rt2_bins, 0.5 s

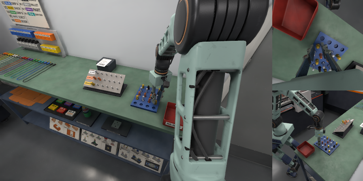R 483 -67 56, -1 1 -100, -28 96 1, 27. Base. Camera 3 123 562, 74 -11 -66, -15 -99 0

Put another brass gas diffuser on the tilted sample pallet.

0 128 128 113 128 128 128 204 128 128 128
